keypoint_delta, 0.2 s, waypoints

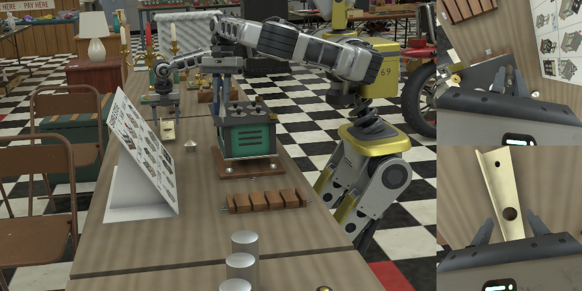R -228 546 1957, -1 100 9, 99 0 11, 70. L -11 360 1505, -7 98 -16, -91 0 41, 18. Base. Camera 596, -2 32 95, 100 6 0

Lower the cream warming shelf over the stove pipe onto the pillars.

R500528500500500500500500500 L500503500517499494485499508 B500500500
